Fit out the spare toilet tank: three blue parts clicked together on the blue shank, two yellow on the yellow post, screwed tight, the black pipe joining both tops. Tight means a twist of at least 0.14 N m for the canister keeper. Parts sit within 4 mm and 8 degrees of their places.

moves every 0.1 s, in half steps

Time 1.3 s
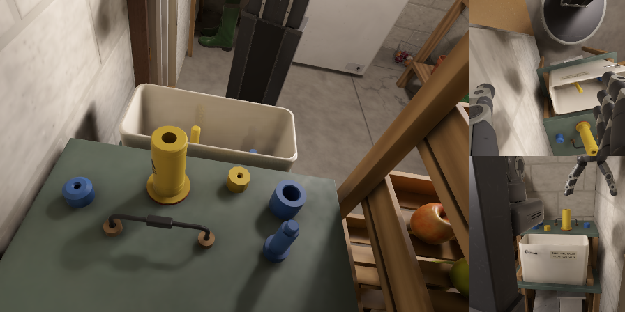C549 R468546436500600500594500466152t500408676i530590678m500590678r470590678e538427485

Rt500501500i500499500m500499500r500499500
R509502482t500509500i500491500m500491500r500491500
R522506457500498500500t500512500i500488500m500488500r500488500
R535512432500496500500t500510499i500489499m500489499r500489499
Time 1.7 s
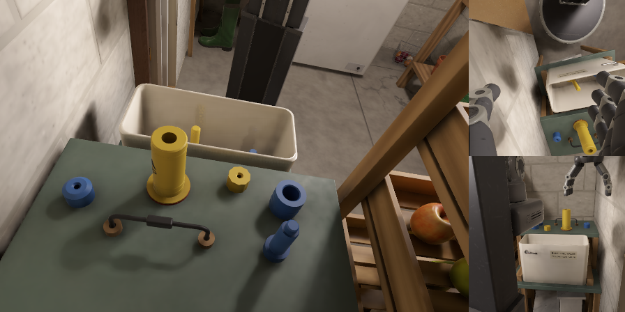C549 R471547429500600500594500467138t500418677i530579679m500579679r470579679e537426483

R545518417500494500500t500508499i500490499m500490499r500490499
R549520409500494500500t500507500i500489500m500489500r500489500
R550520406499494498500t500507500i500488500m500488500r500488500
R550522406497494499500t500507500i500488500m500488500r500488500
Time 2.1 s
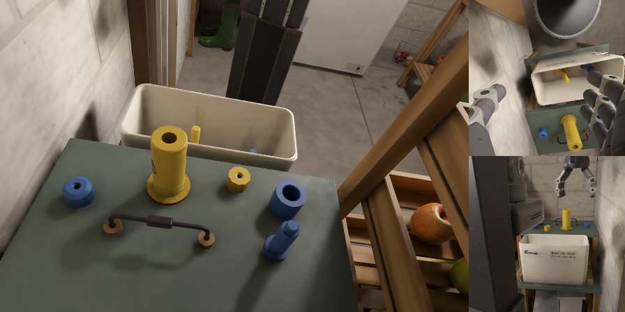C549 R482551409500600501596500471116t500426676i530565678m500565678r470565678e537427471

R550524406498494501500t500508499i500488500m500488500r500488500
R548522407498494501500t500508499i500488500m500488500r500488500
R548522407497494499500t500509500i500488500m500488500r500488500
R548524407497494499500t500510500i500488500m500488500r500488500
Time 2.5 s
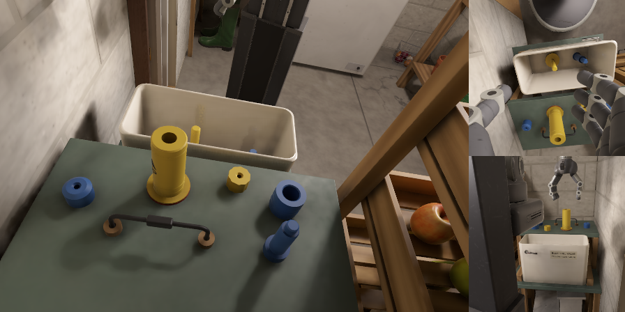C549 R493557388500600501597500475092t500435676i530551678m500551678r470551678e538429456

R548524407497494499500t500511500i500488500m500488500r500488500
R550524406497494499500t500511500i500488500m500488500r500488500
R548524407498494501500t500511500i500489500m500489500r500489500
R546526408498494501500t500511500i500495500m500495500r500495500e520530431
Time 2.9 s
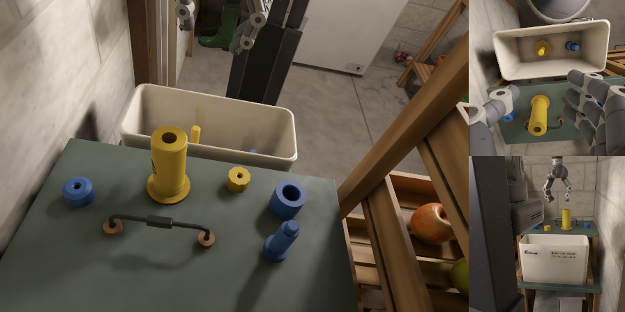C549 R503562370500600501598500479069t500446676i530538678m500538678r470538678e540434440

R548526407497494499500t500512500i500496500m500496500r500496500
R548526407497494499500t500512500i500498500m500498500r500498500
R546526408497494499500t500503500i500499500m500499500r500499500
R546528408498494501500t500510498i500493499m500493499r500493499
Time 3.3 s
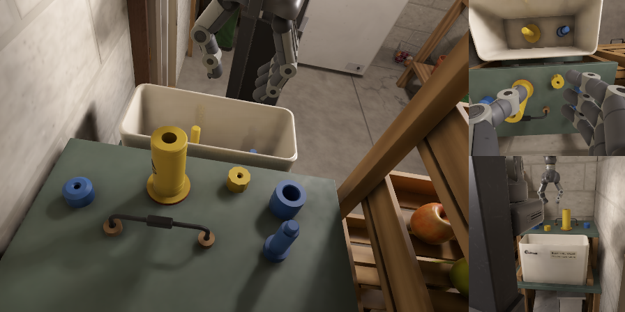C549 R515568347501600501599499484054t500458676i530535678m500535678r470535678e544443425

R548528407498494501500t500504500i500499500m500499500r500499500
R548530407497494499500t500503500
R547530410497494499500t500502500i500503500m500503500r500503500e520556439
R545532410498494501500i500502500m500502500r500502500
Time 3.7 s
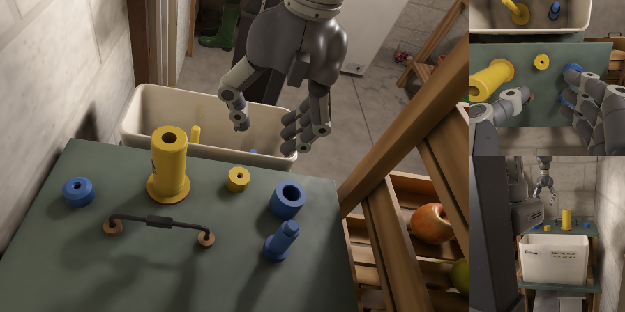C549 R526575327501600501599499488048t500462676i530534678m500534678r470534678e548455410

R546534408498494501500t500501500
R544536413497494499500
R538536421497494499500
R529534438497494499500
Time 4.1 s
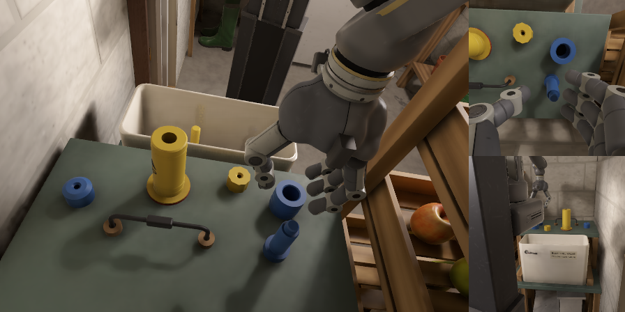C549 R536583309501600501600499493048t500463676i530534678m500534678r470534678e551471397

R520534458497494499500
R509524476
hold
hold
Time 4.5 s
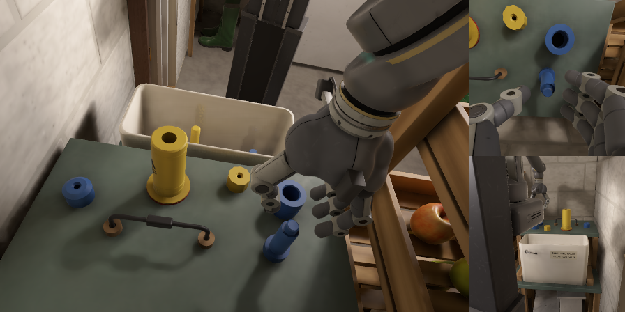C549 R538587304501600501600499495048t500463676i530534678m500534678r470534678e551478393

R499498503498500501500
hold
hold
R501502496
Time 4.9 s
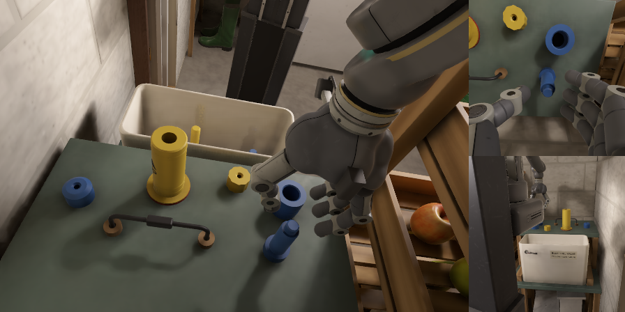C549 R538587304501600500600499495048t500463676i530534678m500534678r470534678e551477393

R501504489
R500514485
R500526487
R501536491
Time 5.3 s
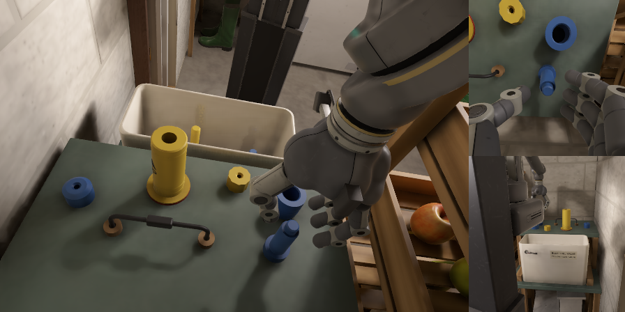C549 R538592301501600500600499495048t500463676i530534678m500534678r470534678e551482391

R500544494i500499500m500499500r500499500
R499544496t500509500i500491500m500491500r500491500
R500536500t500511500i500488500m500488500r500488500
R500522500t500511500i500488500m500488500r500488500
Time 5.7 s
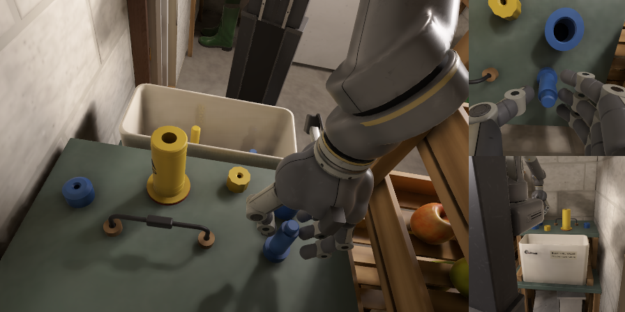C549 R538600301501600500600499495032t500471676i530525678m500526678r470525678e550487389

R500510500t500511500i500490500m500490500r500490500
R500504500t500502500i500499500m500499500r500499500
Rt500503498i500500499m500498498r500500499
Rt500506497i500500499m500495498r500500499
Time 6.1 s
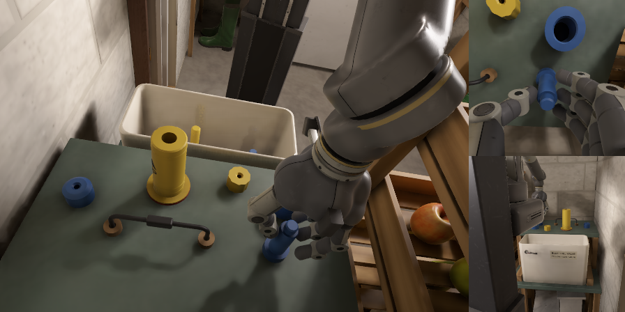C549 R538601301501600500600499495027t500474676i530521678m500524678r470521678e550488388

hold
Rt500507498i500497499m500493498r500497499
R500482500
R500454500t500506499e507478510
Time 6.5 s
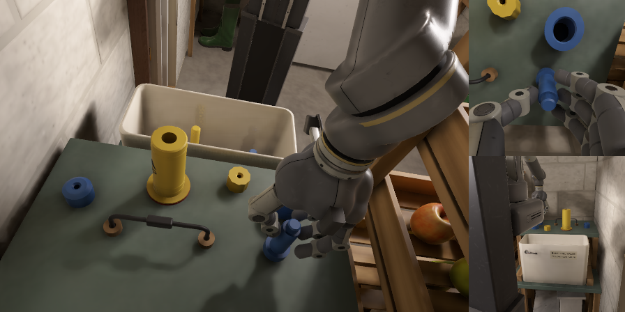C549 R538599301501600500600499495025t500476675i530518677m500525678r470518677e550487389

R499430511m500492498e510456520
R499420530
R497432556m500491498
R497458583501500497500
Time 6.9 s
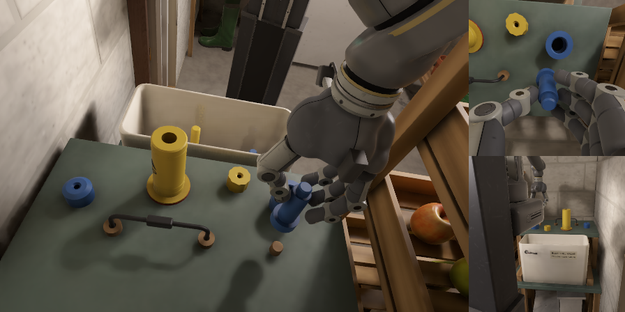C549 R538584310502600499600498495025t500476675i530518676m500525678r470518676e552473396

R497476597
R497486602
R495494602501500497500e504436558
R497500602
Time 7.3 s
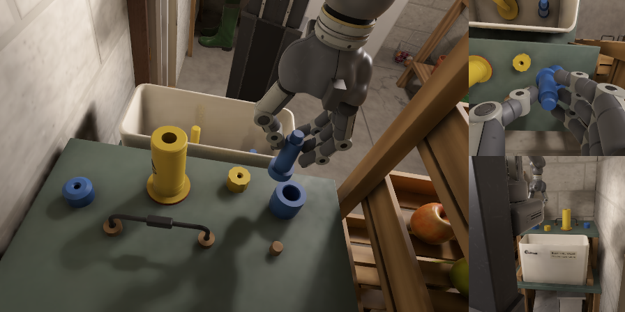C549 R537581332504600499600496495025t500476675i530518676m500525679r470518676e552456409

R497508602
R497516602502500499500
R497528595
R497544589501500497500
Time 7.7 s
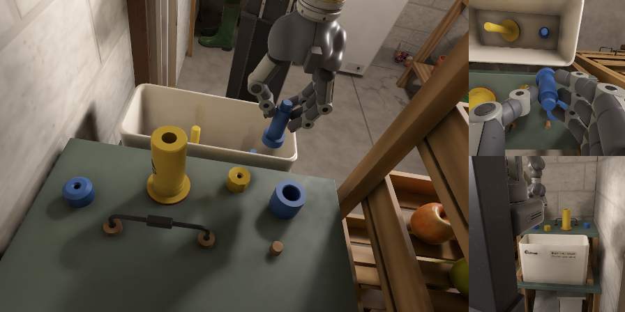C549 R536586354504600499600496495025t500476675i530518676m500525679r470518676e550446420

R498560578
R496574566
R497580549501502497500e489526466
R500580534
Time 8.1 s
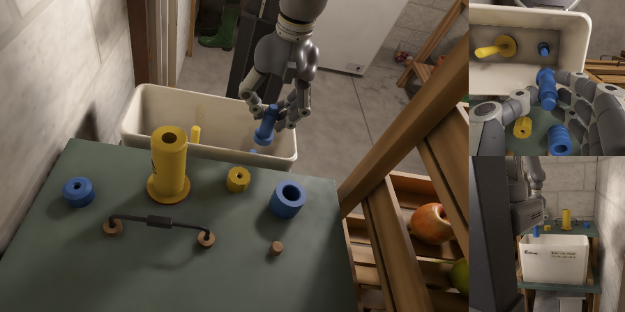C549 R536603367506600499600494494025t500476675i530518676m500525679r470518676e547448417

R500570521
R500554513499500498500
R498532507
hold
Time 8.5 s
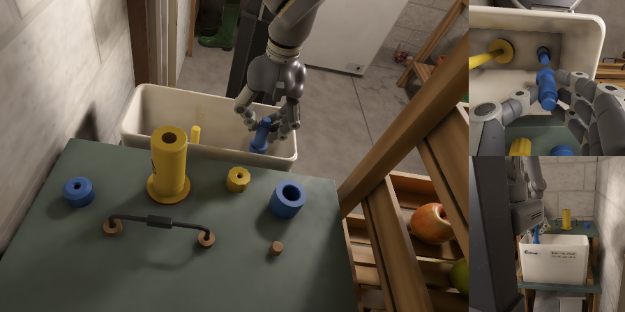C549 R536613370507600499600493494025t500476675i530518676m500525679r470518676e543454410

hold
hold
R500500500
R501502502
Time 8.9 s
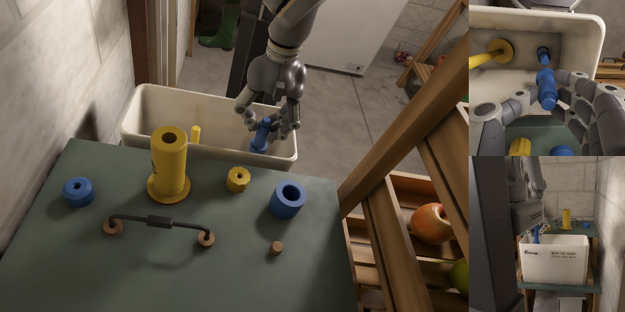C549 R536613370507600499600493494025t500476675i530518676m500525679r470518676e543454410

R502510512501500502500
R501518523501500504500
R502524525501500504500
R503526522
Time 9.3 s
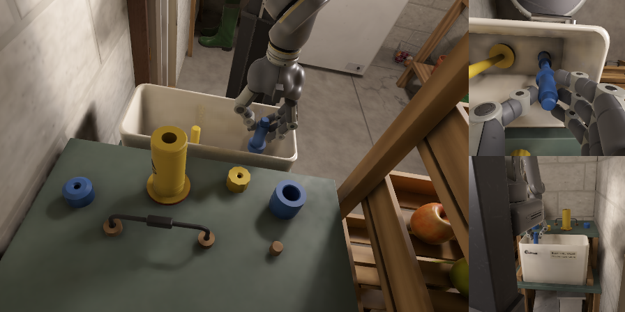C549 R536618374505600500600495494025t500476675i530518676m500525679r470518676e544456408

R501524516501500502500
R501520508
R501518502
R500518500
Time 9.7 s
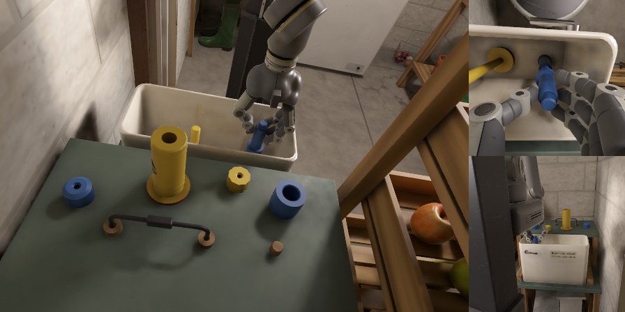C549 R536622376504600500600496494025t500476675i530518676m500525679r470518676e543459406

R498516501
R498512501
R500510500
R500514500
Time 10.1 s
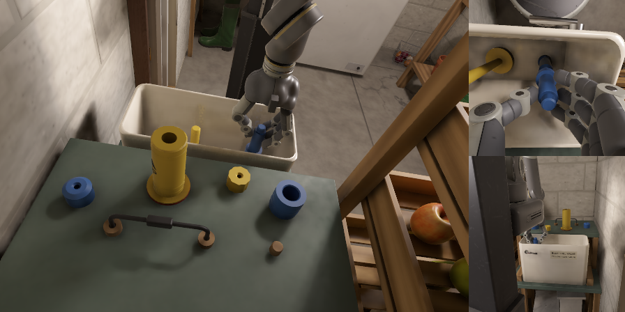C549 R536626376504600500600496494025t500476675i530518676m500525679r470518676e542461404

R500520500
R501526502
R501536502
R500540500
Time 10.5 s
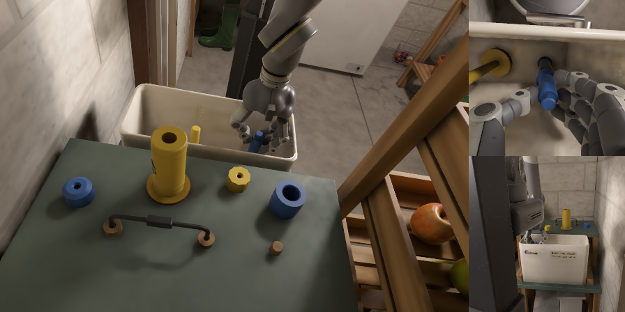C549 R536633376504600500600496494025t500476675i530518676m500525679r470518676e540467400

R500528500
R500514500
R500508500i500499500m500490497r500499500
R500508500
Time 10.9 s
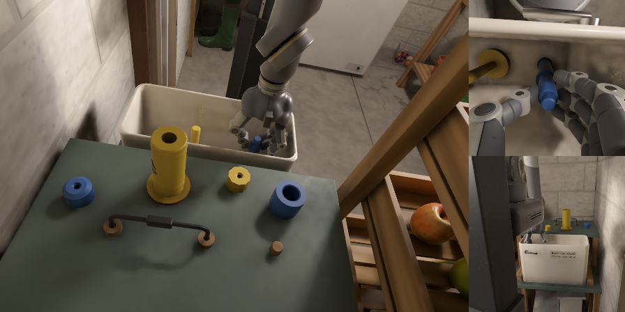C549 R536636376504600500600496494025t500476675i530518676m500524678r470518676e538470397

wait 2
Rt500504499m500493498
R500502500t500501500m500498500
Rt500499500i500501500m500501500r500501500
R500500500t500497500i500503500m500502500r500503500
Rt500496500i500504500m500503500r500504500
Rt500495500i500506500m500504500r500506500
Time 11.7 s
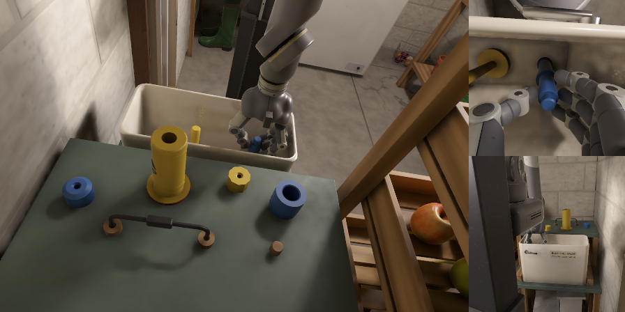C549 R536636376504600500600496494030t500473675i530520676m500527679r470520676e538471397

Rt500493500i500511501m500506499r500511501
Rm500504499
Rt500496500i500507501r500507501
R500494500i500504501r500504501
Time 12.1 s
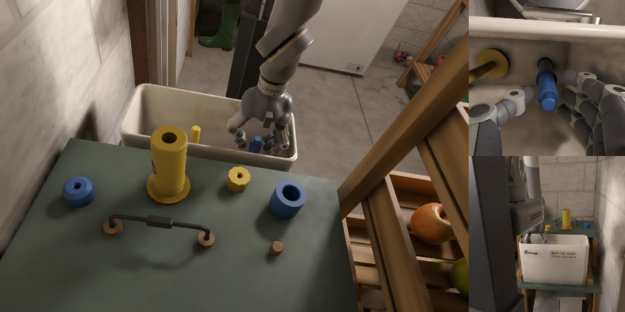C549 R536636376504600500600496494042t500467675i530530677m500532678r470530677e538471397

R503472501
R503452501t500505500i500495500m500495500r500495500
R503448501t500511500i500488500m500489500r500488500e531458530
R500458500t500511500i500488500m500489500r500488500e527468525
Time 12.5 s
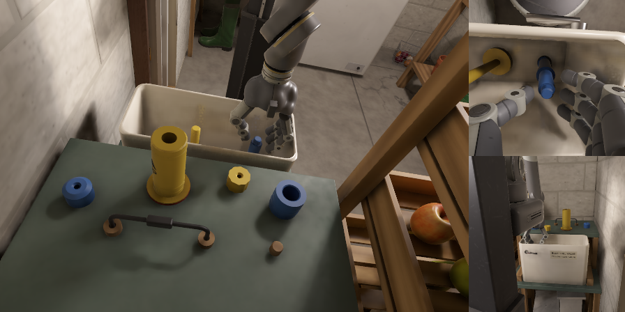C549 R537627376504600500600496494034t500471676i530526678m500528678r470526678e542463402

R497476499i500494500m500493500r500494500e511482515
Rt500505498i500498499r500498499e503494503
R498502501t500503500i500497500m500496500r500497500
R500506500t500502500i500498500m500499500r500498500
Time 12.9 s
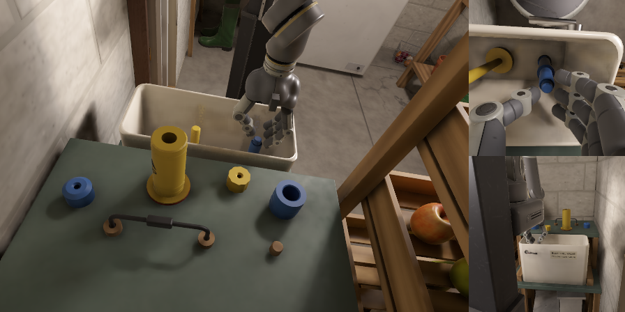C549 R536625376504600500600496494018t500479675i530519678m500520678r470519678e543461404

R500508500t500498501i500500501r500500501
R498508501t500503501i500496500m500496500r500496500
R498510501i500495500r500495500
R500512500t500504500i500495500m500496500r500495500
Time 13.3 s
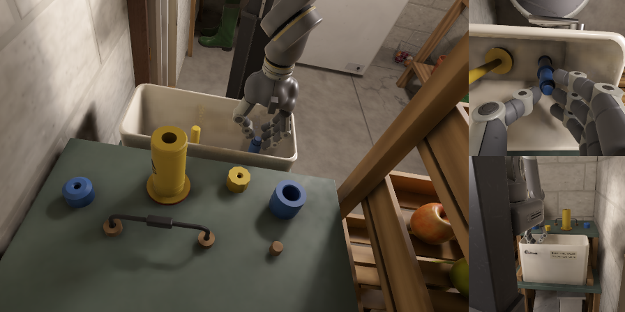C549 R536626376504600500600496494015t500480676i530517678m500518678r470517678e542463403

R503514501t500505500i500495500m500496500r500495500
R501514502t500505500i500495500m500501500r500495500
R498514501t500499500i500495500r500495500
R500518500t500499500i500495500r500495500
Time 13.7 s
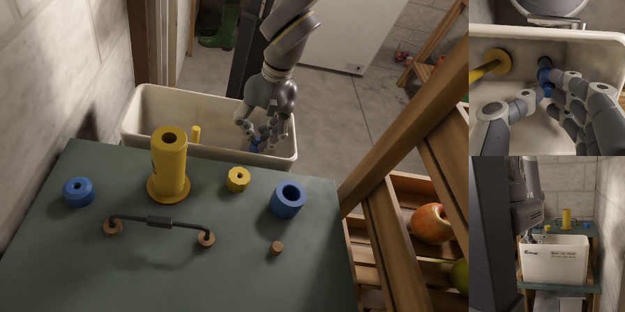C549 R536628376504600500600496494009t500484676i530511678m500516677r470511678e541464401

R500518500t500504498i500499499m500497500r500499499
R500518500t500505499
hold
hold
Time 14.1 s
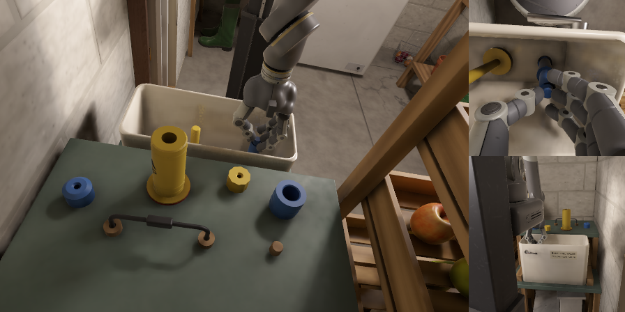C549 R536629376504600500600496494010t500484675i530509677m500517677r470509677e541465401

R501488497
R503458491t500503499m500498500
R506434467t500500499m500500499
R509426443t500492500i500509500m500507500r500509500
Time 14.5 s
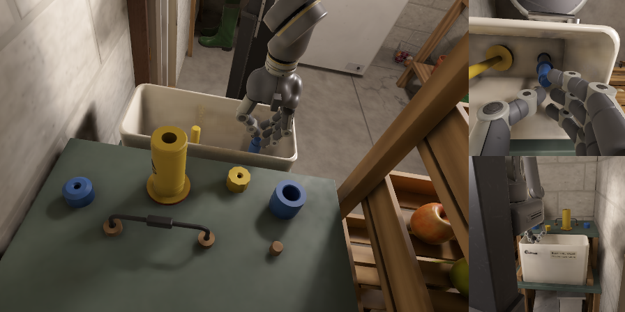C549 R537620373504600500600496494005t500487674i530509677m500515677r470509677e545459406

R511432423501500497500t500484501i500518501m500517501r500518501
R512442412501500496500t500477501i500525501m500524501r500525501
R511448408t500473501i500527501m500527501r500527501
R513454408499500496500t500476500i500523500m500522500r500523500
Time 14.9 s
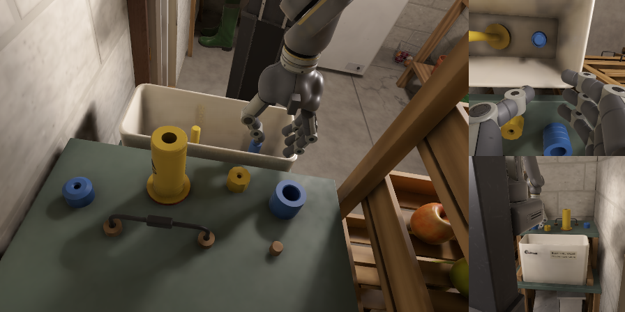C549 R539608357506600500600494494042t500469676i530529678m500534678r470529678e550456408

R513460403t500484500i500515500m500512500r500515500
R511466402499500496500m500503500e511528475
R513476408m500499500e510536472
R514488418499500496500e501540470
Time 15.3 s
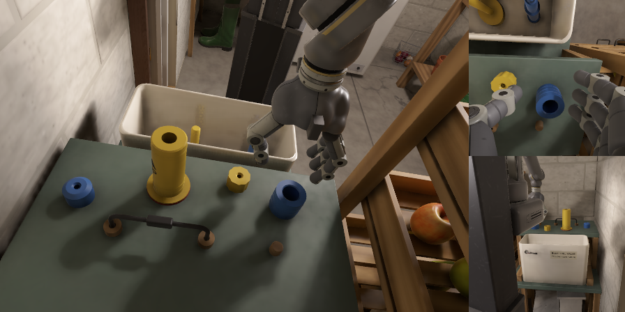C549 R542600335509600500599491494076t500450676i530548678m500550678r470548678e552462403

R510504438499500496500
R504518461
R501516483497500499500
R501504496497500499500
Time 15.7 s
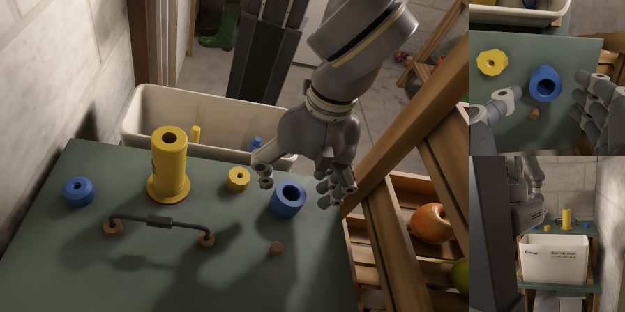C549 R544601323510599500599490494076t500449676i530548678m500549678r470548678e552469398

R500498500
hold
R500502500
R500512500
